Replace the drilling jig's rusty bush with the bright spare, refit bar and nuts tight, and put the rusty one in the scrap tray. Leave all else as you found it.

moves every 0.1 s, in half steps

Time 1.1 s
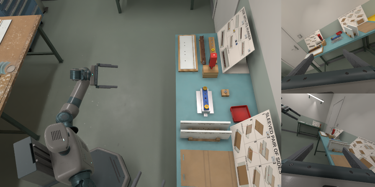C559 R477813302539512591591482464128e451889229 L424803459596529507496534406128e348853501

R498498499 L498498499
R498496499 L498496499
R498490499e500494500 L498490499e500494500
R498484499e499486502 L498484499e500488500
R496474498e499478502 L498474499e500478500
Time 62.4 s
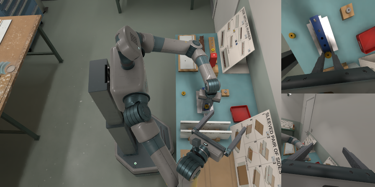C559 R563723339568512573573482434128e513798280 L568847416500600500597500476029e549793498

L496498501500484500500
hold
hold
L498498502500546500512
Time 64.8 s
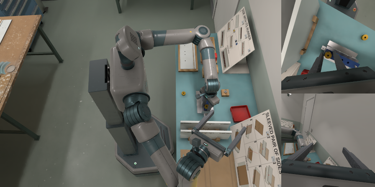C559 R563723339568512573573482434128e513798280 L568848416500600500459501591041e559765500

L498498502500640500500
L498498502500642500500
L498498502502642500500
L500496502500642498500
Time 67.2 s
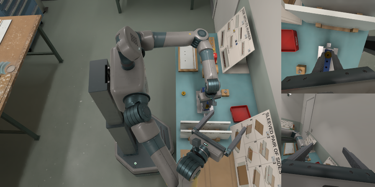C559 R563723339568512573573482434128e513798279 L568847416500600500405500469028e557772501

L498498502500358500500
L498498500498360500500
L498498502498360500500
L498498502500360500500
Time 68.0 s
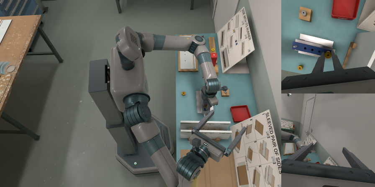C559 R563723339568512573573483434128e513798279 L568847416500600500541500409028e553785500

L496498501500358500500
L496498501500360500500
L496498501500366500500
L496498501500406500500
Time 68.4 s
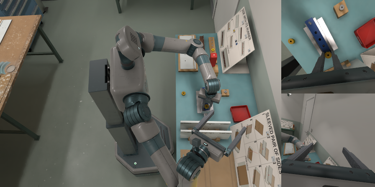C559 R563723339568512573573482434128e513798280 L568847416500600500594500467028e551791499

L496498501498450500500
hold
hold
L496498501500500500500
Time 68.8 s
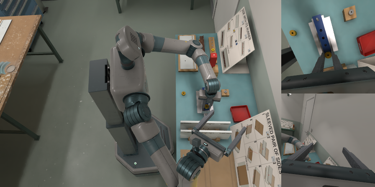C559 R563723339568512573573482434128e513798280 L568847416500600500598500480028e550793499

L496498501500508500513
L496498501500548500500
L498498502500592500500
L500498502500626500500
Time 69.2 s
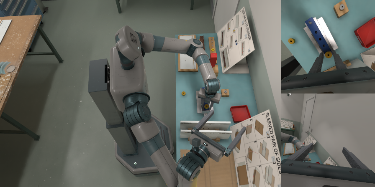C559 R563723339568512573573482434128e513798280 L567847416500600500587500450041e551791499

L500498502500638500500
L498498502500640500500
L498496502500642500500
L498496502498642500500
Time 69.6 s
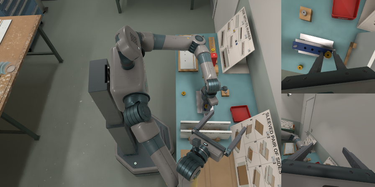C559 R563723339568512573573482434128e513798280 L568847416500600500521500402041e554783500

L498498502498642500500
L498498502500640500500
L498498502500640500500
L498496502500640500500
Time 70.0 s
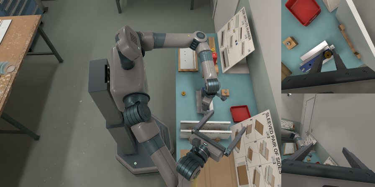C559 R563723339568512573573482434128e513798280 L568847416500600500442500419041e556777500

L498498502500642500500
L498498502500642500500
L498498502500642500500
L498498502500640500500
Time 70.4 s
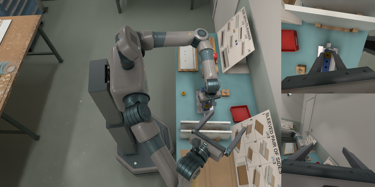C559 R563723339568512573573482434128e513798280 L568847416501600500401501489041e557771500

L500498502500640500500
L498498502500640500500
L498498502500642500500
L498498502500642500500
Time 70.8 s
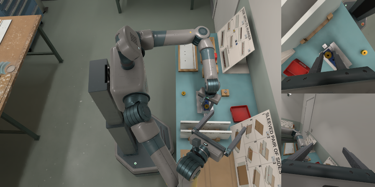C559 R563723339568512573573482434128e513798280 L568847416501600500425501566041e558766500

L498498502500626500460
L498498502500548500500
L498496502500458500500
L498496502500390500500e498514500
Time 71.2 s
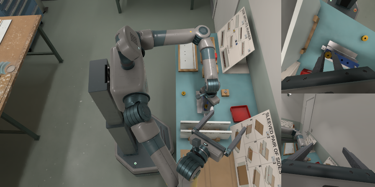C559 R563723339568512573573482434128e513798280 L568847416501600500440501580029e559764500

L498496502500364500500
L498496502500360500500
L498496502498358500500
L498496502498358500500
